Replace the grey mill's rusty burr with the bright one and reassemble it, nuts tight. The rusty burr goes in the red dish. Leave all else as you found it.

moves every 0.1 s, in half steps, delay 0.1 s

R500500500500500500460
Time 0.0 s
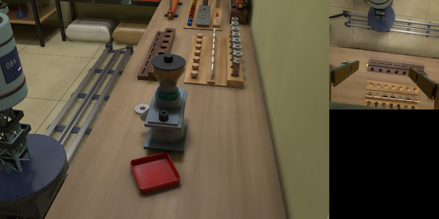C535 R474590564500600500517500599176e392421559

R503500486500510500460
R509498466500524500460
R516496439500534500460
R523494415500538500460
R526494399500538500467
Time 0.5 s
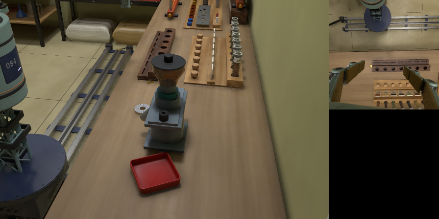C535 R477589555500600500534500594138e392422556

R528494393498538500500
R528494393498536500500
R528494391496536500500
R528494389496536500500
R528494391496538500500
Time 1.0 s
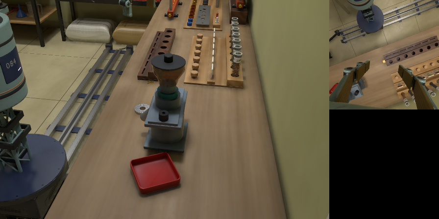C535 R484587527499600502564499577112e397424543

R528494391496538498500
R528494391496538500500
R528494391496536500500
R530494391494536500500
R530496393494538498500
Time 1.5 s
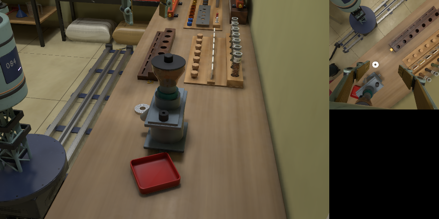C535 R491586499499600502586499552112e402429529

R528492393496538498500
R528494391496538500500
R528494391496536500500
R530496391496536500500
R530496391496536498500
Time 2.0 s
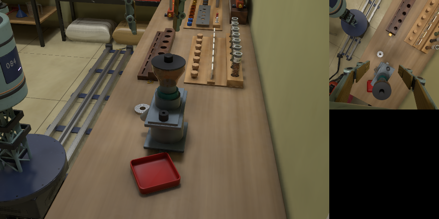C535 R498584471499600502598500520112e408436515

R530496393496538498500
R526494397496538498500
R524494411496532500500
R519498435496524500500
R511498464496514498500
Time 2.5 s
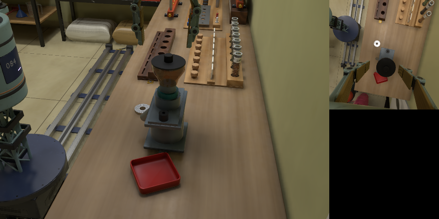C535 R505582446499600502599501488112e414445500

R505500486
hold
hold
hold
R500502502
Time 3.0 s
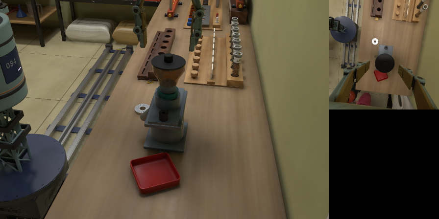C535 R506582443500600501599500484112e415447498

R502518502
R504540502
R504566502
R504580502
R500574500
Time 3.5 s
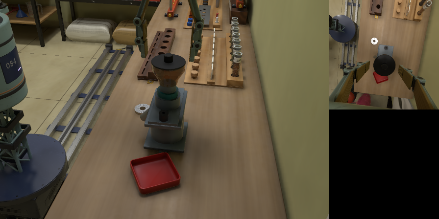C535 R506592443500600500599500485112e417450497

R500556500498500500500
R498536500
R500528500
R500514500
R500504500
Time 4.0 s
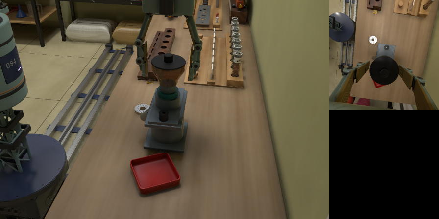C535 R506604443500600500599500485112e422455495

hold
hold
R502496500
R502494500500500500472
hold
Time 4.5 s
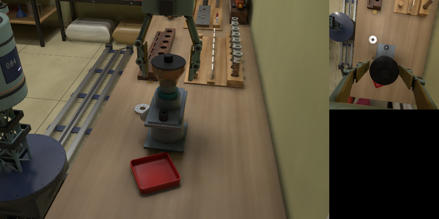C535 R507604443500600500599500485112e422455495

hold
R500500500
hold
R500500500500500500492
hold
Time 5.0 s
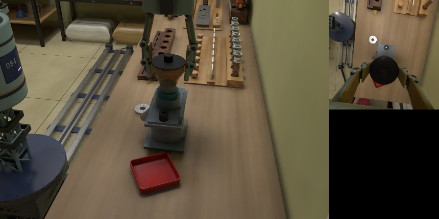C535 R507603443500600500599500485088e422455495

hold
R500482500500500500504
R498466498
R490452492
R477456481
R453482462
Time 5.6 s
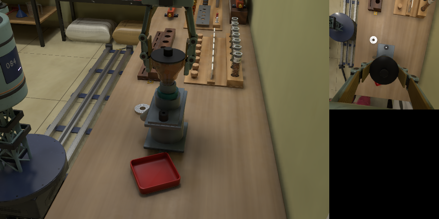C535 R506598442500600499599500485088e420452496

R432512445
R424548437
R428564439
R432576443
R432578445
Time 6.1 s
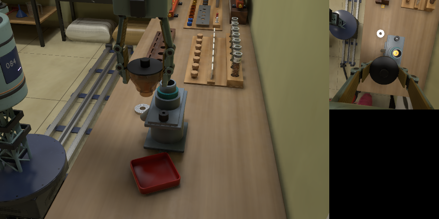C535 R490603430501600501599499485088e412451487

R434578447
R436582449
R436584449
R440584450
R442584454
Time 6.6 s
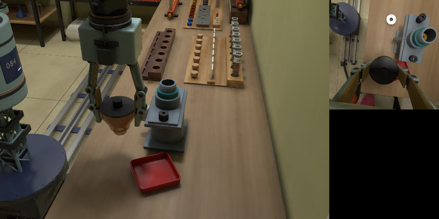C535 R473624416500600501599500485088e411458473

R446580456
R457564464
R469544477
R484520489
hold
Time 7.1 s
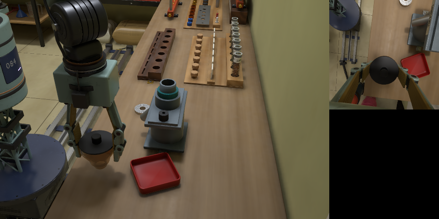C535 R461642406500600501599500485088e409467461

hold
hold
R500510500
R500520500
R500522500
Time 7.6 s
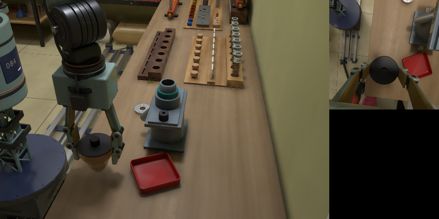C535 R461644406500600500599500485088e410468461

R500514500
R500506500
hold
hold
R500502500500500500520
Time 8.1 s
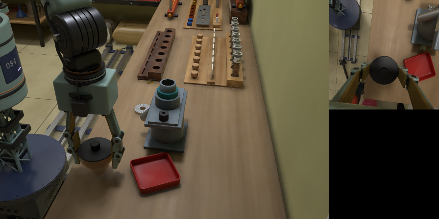C535 R461647405500600500599500485088e411470460

hold
hold
hold
hold
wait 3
R500480500
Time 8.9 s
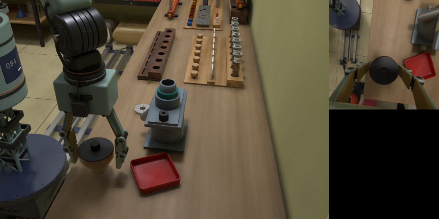C535 R461647406500600500599500485108e411470460

R500454500
R500422500
R502408500
R516412505
R531428515
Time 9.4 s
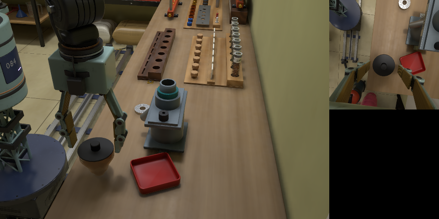C535 R461631406500600499599499485108e406462465

R561450528502506502500
R585464537502512500460
R600472544502516500460
R602476544500516500460
R602476546500514500460
